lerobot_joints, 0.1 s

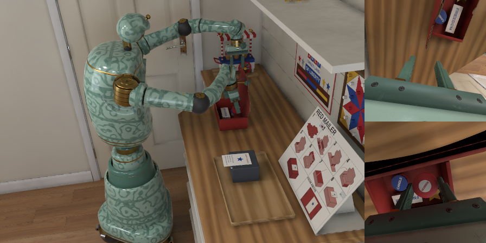R joints 87 14 -79 77 99 -106 96, 595 -46 91, 23 1 -97, -2 -100 -2, 52. L joints 115 21 -106 54 147 -104 -27, 638 178 212, 0 -14 -99, -100 0 0, 45. Torso joints 280. Base. Camera 288 -1695 1072, 1 85 -53, 99 -6 -8
{"right_j1.pos": 87.2, "right_j2.pos": 13.7, "right_j3.pos": -79.0, "right_j4.pos": 77.1, "right_j5.pos": 98.6, "right_j6.pos": -106.4, "right_j7.pos": 96.4, "right_grip.pos": 47, "left_j1.pos": 115.0, "left_j2.pos": 21.2, "left_j3.pos": -106.1, "left_j4.pos": 53.7, "left_j5.pos": 146.8, "left_j6.pos": -103.8, "left_j7.pos": -27.0, "left_grip.pos": 40, "t1.pos": 279.5, "forward.pos": 0.0, "left.pos": 0.0, "turn_left.pos": 0.0}

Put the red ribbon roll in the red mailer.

{"right_j1.pos": 82.8, "right_j2.pos": 11.9, "right_j3.pos": -79.4, "right_j4.pos": 73.0, "right_j5.pos": 91.5, "right_j6.pos": -100.5, "right_j7.pos": 92.0, "right_grip.pos": 38, "left_j1.pos": 115.1, "left_j2.pos": 21.2, "left_j3.pos": -106.1, "left_j4.pos": 53.7, "left_j5.pos": 146.8, "left_j6.pos": -103.8, "left_j7.pos": -27.0, "left_grip.pos": 40, "t1.pos": 279.5, "forward.pos": 0.1, "left.pos": 0.1, "turn_left.pos": 0.0}
